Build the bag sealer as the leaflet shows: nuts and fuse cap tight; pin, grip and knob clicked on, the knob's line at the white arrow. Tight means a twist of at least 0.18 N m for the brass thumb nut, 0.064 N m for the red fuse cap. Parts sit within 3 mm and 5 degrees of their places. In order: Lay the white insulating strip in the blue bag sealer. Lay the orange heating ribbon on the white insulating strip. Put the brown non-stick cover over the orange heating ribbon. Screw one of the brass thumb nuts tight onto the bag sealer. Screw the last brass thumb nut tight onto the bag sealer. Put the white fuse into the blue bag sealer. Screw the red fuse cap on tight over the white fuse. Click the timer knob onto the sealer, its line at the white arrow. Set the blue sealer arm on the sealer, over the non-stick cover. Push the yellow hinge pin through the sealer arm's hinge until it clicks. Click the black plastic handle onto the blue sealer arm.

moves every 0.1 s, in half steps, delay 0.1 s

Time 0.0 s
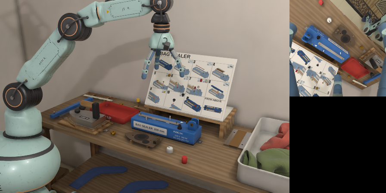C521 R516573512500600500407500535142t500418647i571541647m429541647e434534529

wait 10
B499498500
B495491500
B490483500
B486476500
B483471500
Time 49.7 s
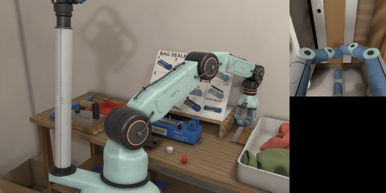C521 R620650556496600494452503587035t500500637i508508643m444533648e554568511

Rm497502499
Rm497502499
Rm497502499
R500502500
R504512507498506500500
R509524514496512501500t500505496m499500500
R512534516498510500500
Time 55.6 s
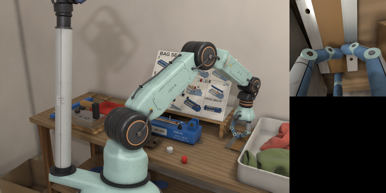C521 R612660542496600492471506596042t500502637i510509644m438537646e550557507

R484500475500504500500m502496500
R484500475500504500500t500504497m502497500
R484500475m502499500
R484500475498502500500i497496498m501501500
R484500477m501503500
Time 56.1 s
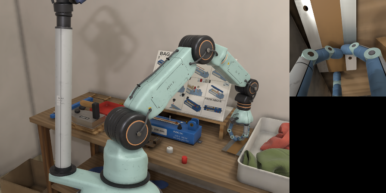C521 R607660535496600493474506596040t500502637i510509644m439533647e547551504

R484500477500502500500
R484500475500502500500t500504497m501502500
R484500475500502500500m500501500
R484500477500504500500t500504497m500499500
R484500477m499498500
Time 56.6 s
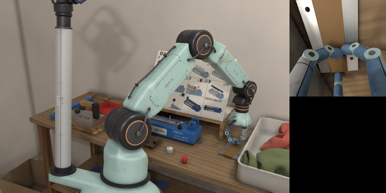C521 R603660529496600493476506597041t500502637i510510644m440537646e545546501

R484500475498502500500m499497501
R484498475498502500500m500497501
R484500475500502500500m500498501
R484500475500502500500m501499500
R484500477500502500500m502500500
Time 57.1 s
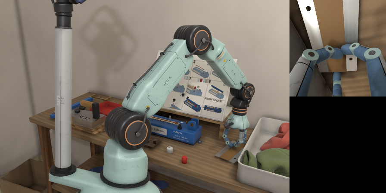C521 R598660522496600493478506597042t500502637i510510644m438534647e542542498

R484500477500502500500m502502499
R484500477500502500500t500504497m501503499
R484500475498502500500
R484500477498502500500
R487498478500502500500m500499501
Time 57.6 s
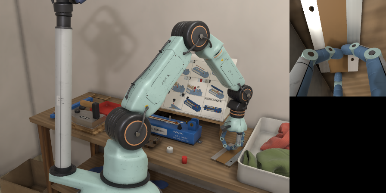C521 R594661515496600492480507598043t500503637i510510644m439537646e540538496

R490500484m500497501
R494500491t500504497m500497501
Rm501496501
hold
hold
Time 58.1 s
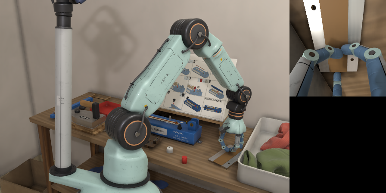C521 R592660513496600492481507598042t500502637i510510644m438535647e538536494

Rm502500500
R498492500500496500500m502502500
R490472502504484499500
R476456503508466498500m500502499
R458450497510448498500
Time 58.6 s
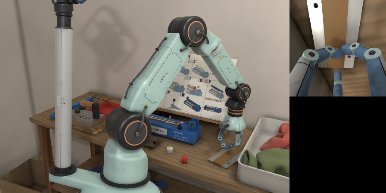C521 R590655513498600495468504595041t500502637i510510644m440536647e534532492

R450454495510438498500m499500500
R449466493506442499500t500504497
R460478495504456499500
R481490498502478500500
R496498499
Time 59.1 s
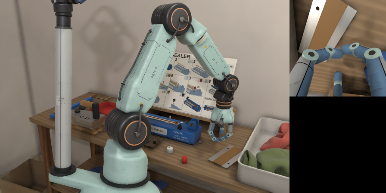C521 R579647512501600500432501573042t500502637i510510644m439536647e522524487

Rt500504497
hold
Rt500485507i518507503m530482501
Rt500458509i524510503m521487500
Rt500443509i531515504m507495499
Rt500451503i534518502m483509498
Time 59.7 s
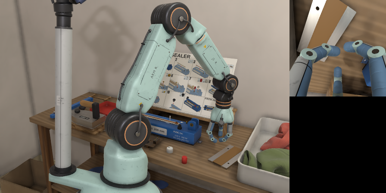C521 R579647512501600500431500572042t500488643i521514646m457525648e522523487

Rt500466502i539522500m472516499
Rt500469498i527516499m480512500
Rt500477498
Rt500487498i508505498m494504499
Rt500495500
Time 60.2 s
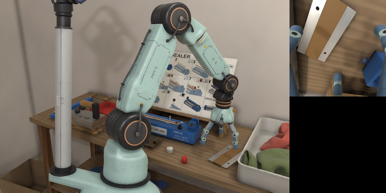C521 R579647512501600500431500572138t500423647i566538648m433539647e522523487

Rt500498500i504502499
Rt500498500
R502502500t500510500i492495500m509495500
R506506499t500513500i490494500m511494500
R508510498i490494500m510494500
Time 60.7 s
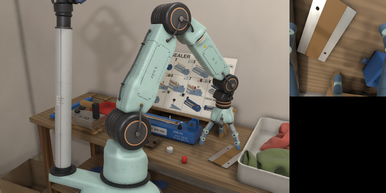C521 R579647512501600500431500573138t500423648i566539647m434538647e523524487

R511516495t500508499i492495499
R513520495t500506500i497498500m504498500
R513526495t500502500i500499500m501499500
R512530497t500498501i495497501m507496501
R510532498t500500499i498499500m502499500
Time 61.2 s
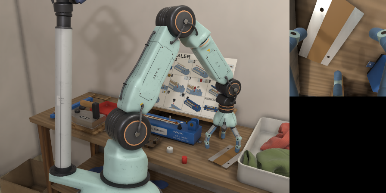C521 R582652511501600500431500572117t500434647i558533647m442534647e526526489

R508528498t500500499i497499500m503498500
R503524497t500502499i501501499m499501499
R502520498500500500500t500501500
R500518500
R500514500
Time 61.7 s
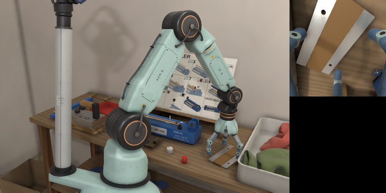C521 R584659510500600500431500572113t500434646i556532647m445532646e532530491

R500510500
R500508500
hold
Rt500501500
hold
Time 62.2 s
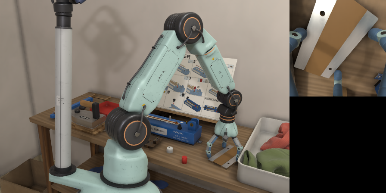C521 R584662510501600500431501572114t500434646i556533646m444533646e533531492

hold
Ri495497500m505497500
hold
Ri495497500m505497500
Ri495497500m505497500
Ri495497500m505497500
Ri495497500m505496500
Ri495497501m505496501
Ri495496501m505496501
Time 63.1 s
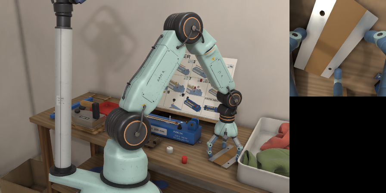C521 R584662510501600500431501572104t500434646i549529646m451529646e533531492

hold
Ri496497500
Ri496497500m504497500
hold
Rt500506500i499499500m501499500
Rt500510501i494496500m505496500
Rt500511501i493495500m506495500
Rm507495500
Rt500507500
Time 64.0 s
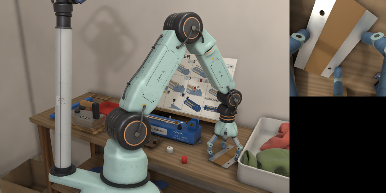C521 R584661510501600500431501572094t500440647i545527646m454528646e533531491

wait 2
R500502498
hold
R500500500
R500496500
R498486500
R495474503500502500500
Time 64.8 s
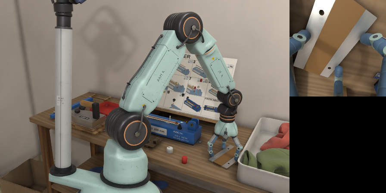C521 R584661510500600500431500572091t500441646i543527647m457527647e533531491

R484456510500506498500
R467444518500512498500
R442436532502522498500
R420434543503534495500
R410432547505540495500
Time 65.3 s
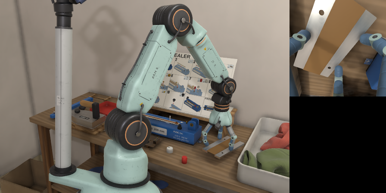C521 R576649515502600500439501579090t500441646i542527647m458527647e521523488

R407432550507544494500
R405438551505546497500
R401446553504548501500
R396462557505550503500
R393478560505550503500
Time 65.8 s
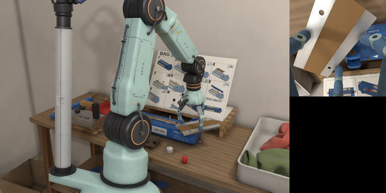C521 R548630530508600503481499598090t500441646i542527647m458527647e497514477

R391492562501548506500
R391502562500548508500
R391510562500548508500
R394516563500548508500
R401520560500546508500
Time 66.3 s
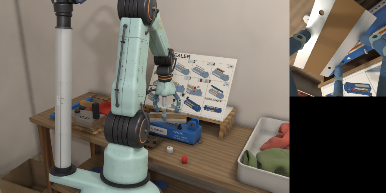C521 R522629545505600501523498597090t500441646i542527647m458527647e495514480

R412522555497540507500
R440524544499528504500
R470526531501516504500
R489518515
hold
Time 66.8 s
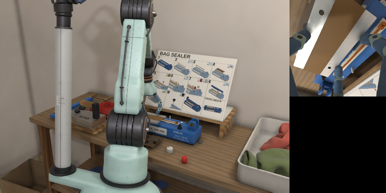C521 R502635558501600499552500586090t500441646i542527647m458527647e495518492

hold
hold
R513500513
R529500528
R542502542
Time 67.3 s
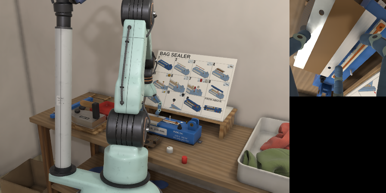C521 R503636560500600499552500585090t500441646i542527647m458527647e495519493

R549502550
R549504550
R545504545
R531508530
R518512516
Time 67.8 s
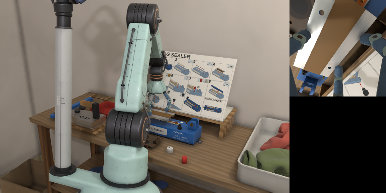C521 R516637572500600499552501585090t500441646i542527647m458527647e500525503

R506514507
R500512502
R500510500
R500508500
hold
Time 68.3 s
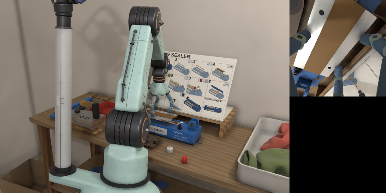C521 R518640574500600499552500585090t500441646i542527647m458527647e501527506

hold
hold
R500512500
R500522500
R500522500
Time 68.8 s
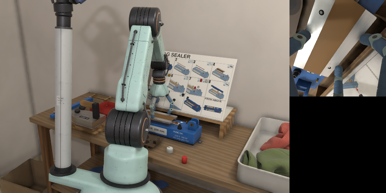C521 R518643574500600499552500585090t500440646i542527647m458527647e501527507

R500516498
R500508498
R500502500
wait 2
Rt500505500i499497500m501497500
Rt500503500i503499500m497499500
Rt500501500i508502500m492502500
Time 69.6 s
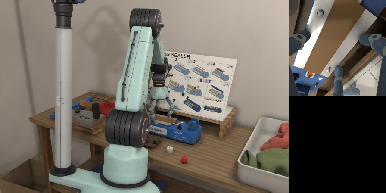C521 R518645574500600499552500585090t500440646i542527647m458527647e502528509

Ri509503500m491503500
Ri509503500m492503500
Ri504502500m496502500
hold
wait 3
R500492500
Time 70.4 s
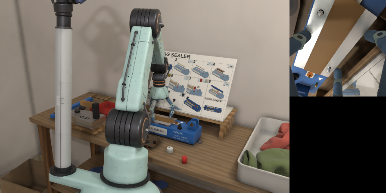C521 R518645574500600499552501585102t500441646i551530647m449530647e502529509

R500480500
R500474500
R500472500
R500474500
R500478500
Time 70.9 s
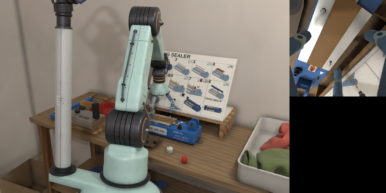C521 R518640574500600499552500585102t500441646i551530647m449530647e501527506

R500486500
hold
hold
hold
R496480499500496500500t500514500i490494500m510494500
R487464497500490500500
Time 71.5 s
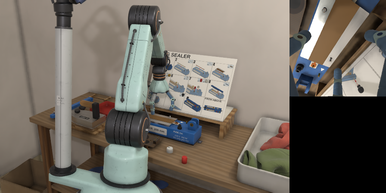C521 R518637574500600499552500585102t500441646i551530647m449530647e501526505

R465466490500478500500i490494500m510494500
R441482483498462500500t500506500i490494500m510494500
R417498476498444500500t500511500i490494500m510494500
R399510470500432502500t500511500i490494500m510494500
R388518466500426502500t500512500i489494500m511494500
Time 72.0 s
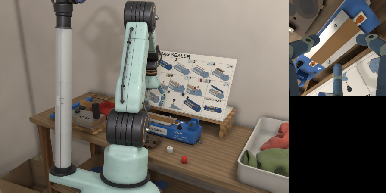C521 R506631571501600499525501597069t500458647i537521647m463521647e496522499

R386522467500424502500t500502499i496498499m504498499
R388526468500424502500t500505499i493496498m507496498
R392532467500428502500t500501500i498499500m502499500
R399536470498434502500t500505500i495497499m505497499
R412536475498442500500t500502501i499499501m501499501
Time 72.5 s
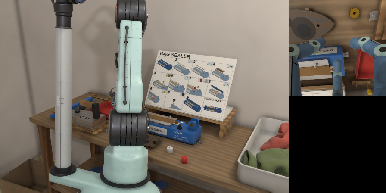C521 R475638562501600500456500590046t500469646i526515646m473516646e488520497

R443538484500462500500t500502499i497498499m503498499
R473536492500482502500t500499501i501501501m499500501
R493522497t500500501i500500501m500500501
Rt500500501
R500500500
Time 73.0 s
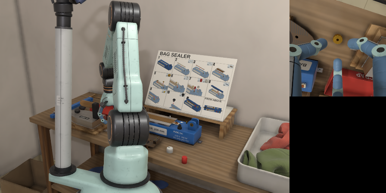C521 R461647558501600500431501572042t500470647i525515646m475514647e483523502

hold
R500504500
R501518504
R502536510
R502554510
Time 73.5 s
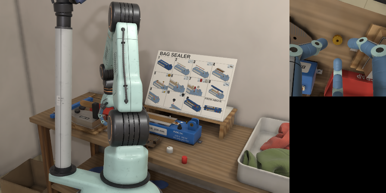C521 R461650559500600500431500572042t500471647i525514647m475514647e483523503

R501560506
R500550502
R500534502
R500516500
hold
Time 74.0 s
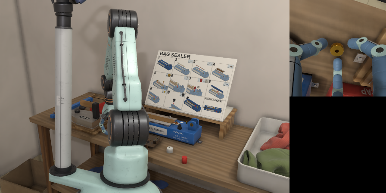C521 R462662560500600500431501572042t500471647i525514647m475514647e481530512

hold
hold
Rt500506500i495497500m505497500
hold
Rt500506500i495497500m505497500
Rt500506499i495497499m506497499
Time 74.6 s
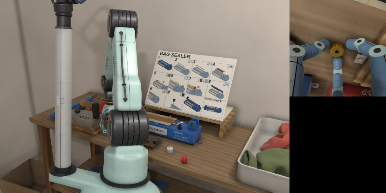C521 R462662560500600500431500572033t500476647i521512647m479512647e481530512

Rt500506500i495497500m505497500
Rt500505500i495497500m505497500
Rt500505500i495497500m505497500
Rt500502499i497498499m503498499
Rt500506497i492496496m508495496
Rt500510494i487493492m513492492
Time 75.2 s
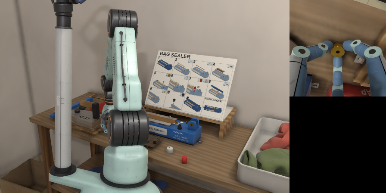C521 R462662560500600500431500572022t500481647i516509648m483510648e481530512

Rt500512494i486492491m515492491
Ri487492493m514492492
hold
hold
R502486500500498500500
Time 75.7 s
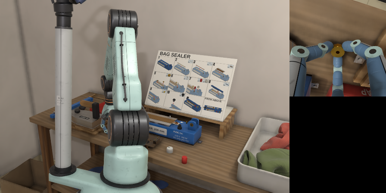C521 R462662560500600500431500572020t500482646i516509646m485509646e481530512

R506470501500496500500
R519450504500486500500
R538436506500472500500
R563434508500454500500
R585438511500440500500
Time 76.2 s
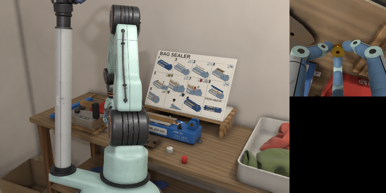C521 R466652561500600500423500564020t500482646i516509646m485509646e484525506

R593444513500434498500
R595448513502432498500
R595456511502432498500
R595464511500430498500
R595472513500430498500
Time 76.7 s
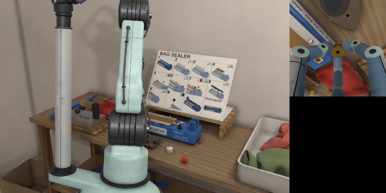C521 R491637563500600501400500509020t500482646i516509646m485509646e493520496

R596478515501430496500
R597484513501430496500
R597488513501430496500
R591496512499434496500
R582502510500438498500
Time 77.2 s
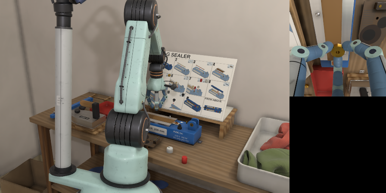C521 R517631567501600502416502446020t500482646i516509646m485509646e499520496

R561512508502454498500i486493493m513491493
R538518504502472498500
R517514502
hold
R500500500500500498500
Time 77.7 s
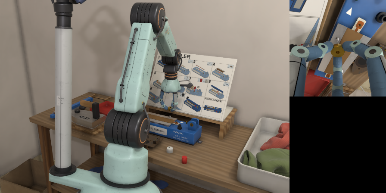C521 R532634568501600503440503420020t500482646i515509646m484509646e504523500

hold
hold
R498516500
R498532498
R498532498
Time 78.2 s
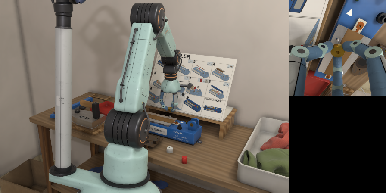C521 R532636568502600502440503420020t500482646i515509646m484509646e504524500

R498524498
R498512500
hold
hold
R500500500
R502504500
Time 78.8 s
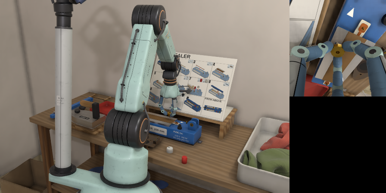C521 R531641568502600502440503420020t500482646i515509646m484509646e505525503

R502510500
R500512500
R500512500
R500500500
hold
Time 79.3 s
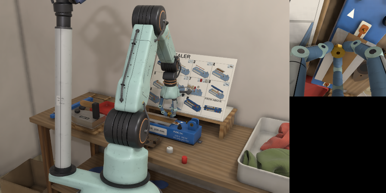C521 R531642568502600503440504420019t500483646i515509646m484509646e505526503

Rt500510496i487491493
hold
hold
hold
Rt500515493i481489489m519489489
R500504502t500522488i473484481m527484481
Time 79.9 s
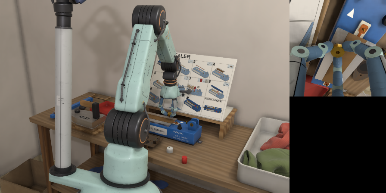C521 R531642568502600503440503420020t500482646i516509646m484509646e505525503

Rm528484480
R500504500t500522488i473484480
R500506500
R500504500
R500500500
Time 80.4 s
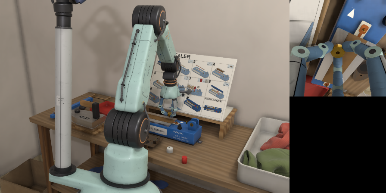C521 R531642568502600503440504420018t500483646i515508646m485509646e505526503

R500502500
R500502500
R498498500
R498500500
R500504502
R500506500t500521489i474485482m525484482
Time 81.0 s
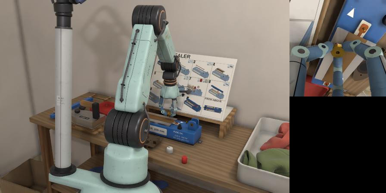C521 R531642568502600503440503420018t500483646i515508646m485509646e505525503

R500506500
R500506502t500522488i473485481m527483481
hold
hold
hold
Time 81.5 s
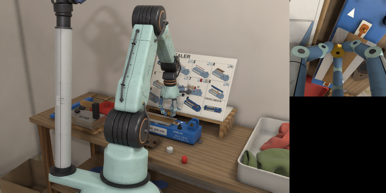C521 R531642568502600503440504420018t500483646i515509646m485509646e505526503

hold
R500506500
R502504502
R501502504
R500504502
hold
R500502500
R500504500
